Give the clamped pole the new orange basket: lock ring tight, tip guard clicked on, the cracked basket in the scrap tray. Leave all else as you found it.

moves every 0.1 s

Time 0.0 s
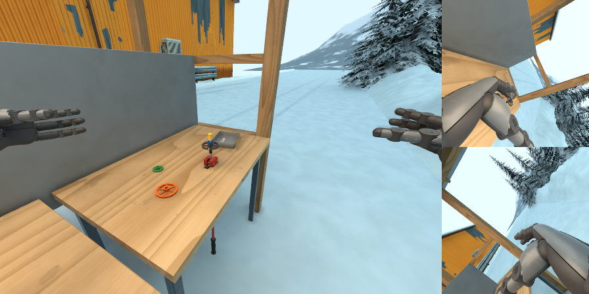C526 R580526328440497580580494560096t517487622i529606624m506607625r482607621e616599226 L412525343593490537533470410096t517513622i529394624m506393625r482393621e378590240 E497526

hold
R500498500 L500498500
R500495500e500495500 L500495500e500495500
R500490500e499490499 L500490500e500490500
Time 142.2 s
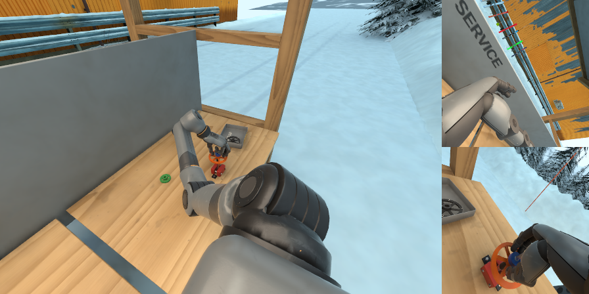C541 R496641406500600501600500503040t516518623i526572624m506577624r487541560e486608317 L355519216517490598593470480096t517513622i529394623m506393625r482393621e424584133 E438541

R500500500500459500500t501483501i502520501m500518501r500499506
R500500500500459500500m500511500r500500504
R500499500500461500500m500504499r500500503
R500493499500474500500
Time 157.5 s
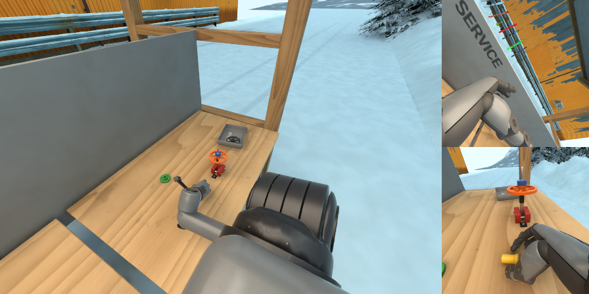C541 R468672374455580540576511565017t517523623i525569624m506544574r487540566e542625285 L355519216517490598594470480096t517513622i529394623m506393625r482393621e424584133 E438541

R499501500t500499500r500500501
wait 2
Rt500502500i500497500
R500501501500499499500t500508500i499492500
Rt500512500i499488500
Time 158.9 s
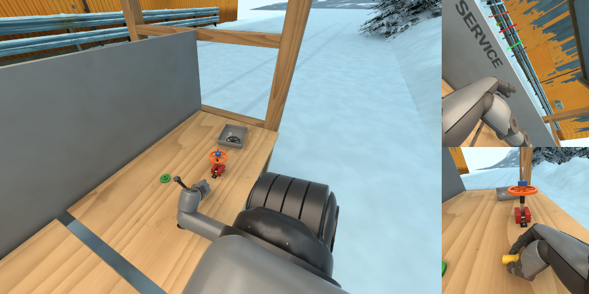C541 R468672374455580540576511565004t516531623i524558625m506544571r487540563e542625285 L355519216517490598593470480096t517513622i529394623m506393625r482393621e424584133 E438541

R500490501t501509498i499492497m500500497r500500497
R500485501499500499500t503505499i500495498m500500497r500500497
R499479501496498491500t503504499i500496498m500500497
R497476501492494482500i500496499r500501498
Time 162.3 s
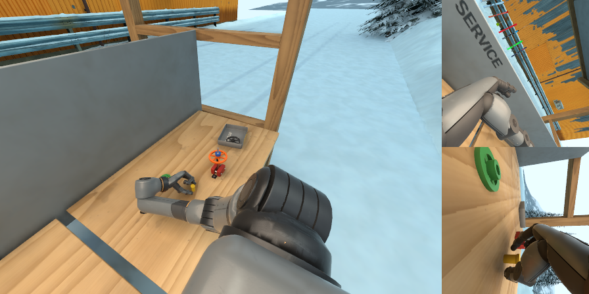C541 R465669375574567493525482595026t517516624i526574626m506544572r487540564e498617312 L355519216517490598594470480096t517513622i529394623m506393625r482393621e424584133 E438541

R497489500501501500500t500493500m500500504
R494479501t500498500r500500502
R493471501
R493467500e497501496
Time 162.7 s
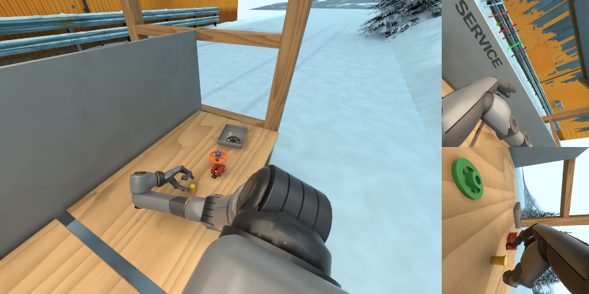C541 R462659376574567494526481595033t517512624i527580625m506544574r487540566e498616313 L355519216517490598594470480096t517513622i529394623m506393625r482393621e424584133 E438541

R495468500e492503488
R497476500e492502489
R499485500e495501494
R500493500e498500497
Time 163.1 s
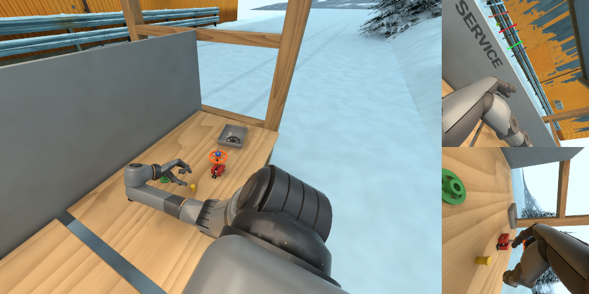C541 R461650376574567493526481595033t517512624i527580625m506544575r487540566e496617309 L355519216517490598594470480096t517513622i529394623m506393625r482393621e424584133 E438541

hold
hold
hold
hold
Rt500498500i500504500m500500504
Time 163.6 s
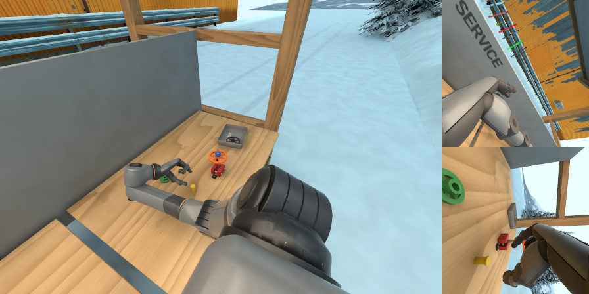C541 R461650376574567493526481595033t517512624i527580625m506544575r487540566e495617309 L355519216517490598594470480096t517513622i529394623m506393625r482393621e424584133 E438541

Rt500490501i501513501m500504522
Rt500481500i502521500m500525542
Rt500479498i502520498m500549543
Rt500485497i501513497m500557526
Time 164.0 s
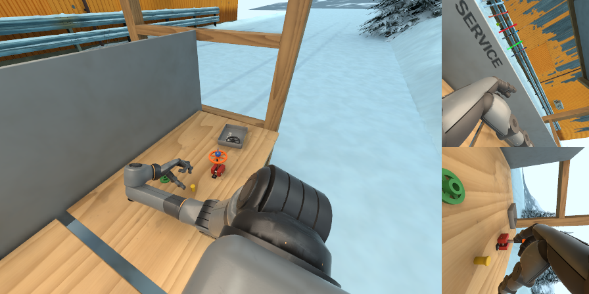C541 R461650376574567493526481595081t517493623i529602625m506577622r487540566e495617309 L355519216517490598594470480096t517513622i529394623m506393625r482393621e424584133 E438541

Rm500537507
Ri500502499m500520500
hold
hold
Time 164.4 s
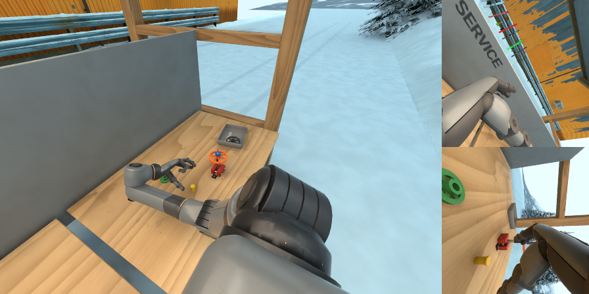C541 R461650376574567493526481595096t517488622i529603625m506606624r487540566e495617309 L355519216517490598594470480096t517513622i529394623m506393625r482393621e424584133 E438541

Rt500506502i500501500m500498500
R500500500499499500500t500512502i500495500m500491500
Ri499490500m500488500
R500499500i500496500m500489500
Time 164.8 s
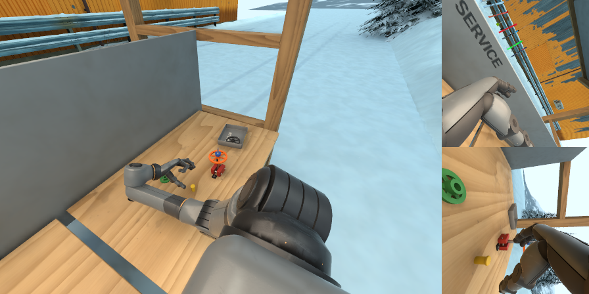C541 R461650376574567494525482595081t517499624i528595625m506597624r487540566e495617309 L355519216517490598594470480096t517513622i529394623m506393625r482393621e424584133 E438541

R500497500500500502500t500503500i500497500m500495500
R501495500500499505500t500502500m500499500
R502491500499498510500t500507500i500496500m500498500r500500499
R503488499498496514500t500501500i500498500m500499500r500500501
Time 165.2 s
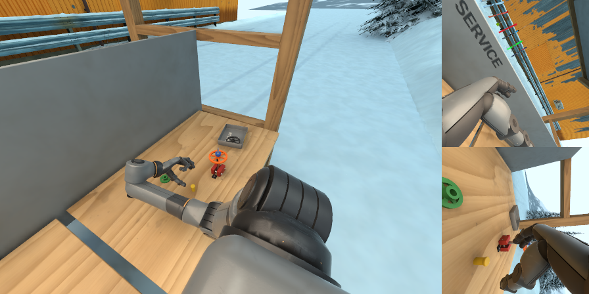C541 R461647376567574495524485596073t517503624i528593625m506593624r487540566e498618308 L355519216517490598593470480096t517513622i529394623m506393625r482393621e424584133 E438541

R504489499497495517500t500503500m500497500r500501500
R505494498497495517500t500497500m500499500r500500501
R505501498498494517500
R505508498498494517500m500501500
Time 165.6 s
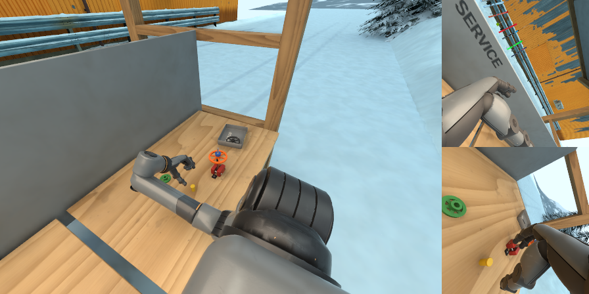C541 R462647375546589496518495598074t517502624i528592625m506592624r487540567e507622303 L355519216518490598593470480096t517513622i529394623m506393625r482393621e424584133 E438541

R506512498499494517500
R506512499499494517500e530507487
R506512499500493517500e538504495
R506512499500493517500e542502497
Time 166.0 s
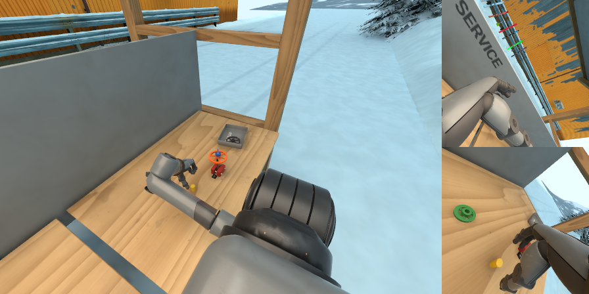C541 R464652375525597498510499599075t517501624i528592625m506592624r487540567e520625298 L355519216518490598593470480096t517513622i529394623m506393625r482393621e424584133 E438541

R506513498500493517500e537501491
R505511498500494515500e529501485
R504508498501496511500e520500486
R502505499501497508500
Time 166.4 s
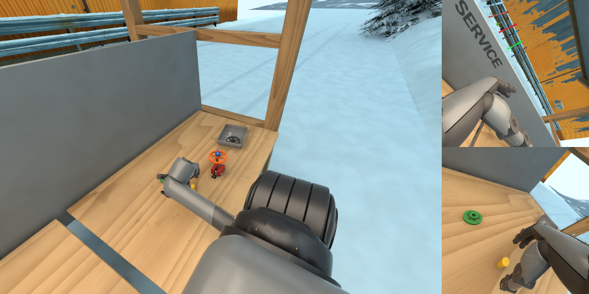C541 R465657374502600500501500600075t517501624i528592625m506593624r487540567e532626293 L355519216517490598594470480096t517513622i529394623m506393625r482393621e424584133 E438541

hold
R501501500
hold
hold
